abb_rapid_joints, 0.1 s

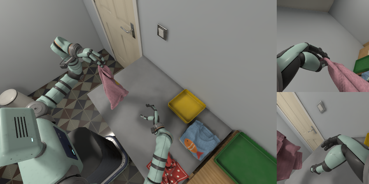R joints 47 52 -26 90 138 -56 37, 547 -120 236, -33 91 -23, 94 34 0, 59, tips 12 3 105, 18 75 105, 3 75 105. L joints 81 39 0 105 104 -89 39, 487 71 548, 35 -65 -67, -38 56 -74, 0, tips 15 -41 101, 24 -47 104, 4 -46 103. Torso joints 224. Base. Camera 407 -357 983, 23 42 -88, 77 -63 -11
T_ROB_R: MoveAbsJ [47.1,51.5,-26.0,90.3,138.5,-56.1,36.8], vmax, fine, tool0;
T_ROB_R: g_MoveTo 59.2;
T_ROB_R: Set_thumb [12.4,3.5,104.5];
T_ROB_R: Set_index [18.1,75.3,105.1];
T_ROB_R: Set_middle [3.2,75.3,104.8];
T_ROB_L: MoveAbsJ [81.5,39.0,0.4,105.1,103.7,-89.1,38.8], vmax, fine, tool0;
T_ROB_L: g_MoveTo 0.0;
T_ROB_L: Set_thumb [14.7,-41.3,101.0];
T_ROB_L: Set_index [23.8,-46.8,104.3];
T_ROB_L: Set_middle [4.0,-46.3,103.4];
Set_torso [223.6];
Set_base [0.0,0.0,0.0];

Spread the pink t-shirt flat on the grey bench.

T_ROB_R: MoveAbsJ [48.6,49.7,-26.4,87.6,140.6,-59.2,35.9], vmax, fine, tool0;
T_ROB_R: g_MoveTo 59.6;
T_ROB_R: Set_index [18.1,74.8,105.1];
T_ROB_R: Set_middle [3.3,74.8,104.8];
T_ROB_L: MoveAbsJ [80.3,37.2,2.7,103.0,109.5,-88.1,32.6], vmax, fine, tool0;
T_ROB_L: Set_thumb [15.5,-57.1,91.9];
T_ROB_L: Set_index [17.2,-33.4,97.4];
T_ROB_L: Set_middle [4.2,-41.0,100.9];
